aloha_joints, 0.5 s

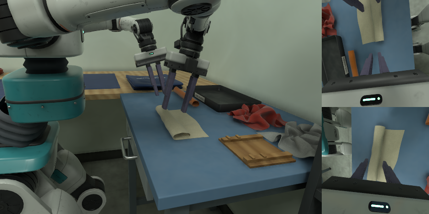R joints 103 29 -105 96 -67 86 -24, 412 -113 877, -22 1 -97, 97 -6 -22, 56. L joints 101 40 -100 122 -96 67 -12, 423 74 881, 22 -24 -94, -97 5 -24, 20. Torso joints 291. Base. Camera 163 -715 1087, 30 90 -31, 95 -31 3
[1.761, 0.705, -1.745, 2.121, -1.669, 1.175, -0.204, 0.15, 1.799, 0.508, -1.827, 1.673, -1.176, 1.501, -0.413, 0.44, 0.291, 0.000, 0.000, 0.000]

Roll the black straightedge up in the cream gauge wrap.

[1.763, 0.704, -1.744, 2.121, -1.666, 1.178, -0.204, 0.15, 1.890, 0.568, -1.871, 1.927, -1.355, 1.367, -0.219, 0.47, 0.290, 0.000, 0.000, 0.000]
